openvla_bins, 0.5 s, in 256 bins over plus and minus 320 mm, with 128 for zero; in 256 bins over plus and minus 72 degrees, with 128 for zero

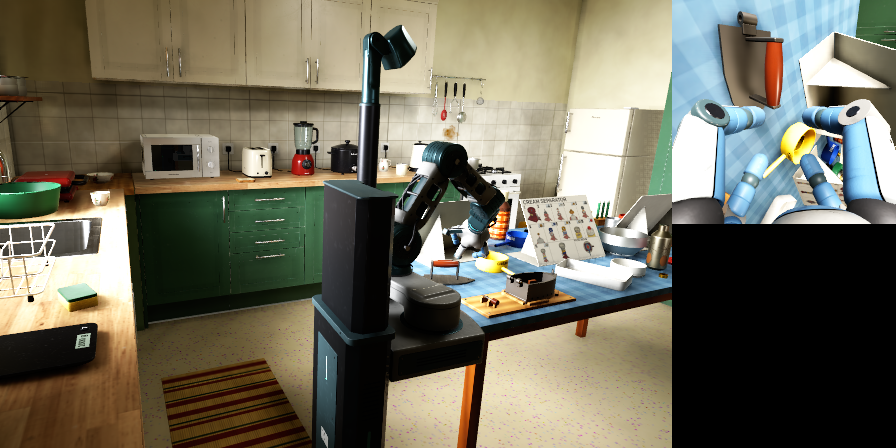R 470 86 1684, 3 48 88, 67 -66 34, 62, tips 0 -41 157, 40 0 157, 0 40 157, -40 0 157. Base. Camera 633, 3 -97 -24

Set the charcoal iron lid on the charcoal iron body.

110 125 135 140 124 136 98 128 128 128 128 128 128 128 128 128 128 128 128 128 128 128
